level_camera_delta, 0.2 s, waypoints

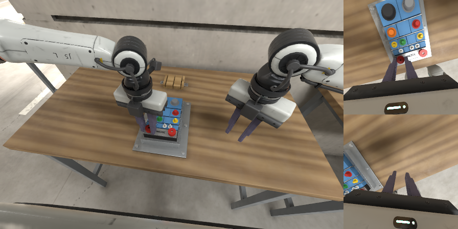R 200 378 227, 0 100 0, 73 0 -68, 32. L -80 403 259, 0 100 0, 95 0 -30, 27. Base. Head 5 52. Camera 490, 0 78 62, 100 0 0

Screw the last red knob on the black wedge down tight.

R500500500 L498500501500555500491 B500500500
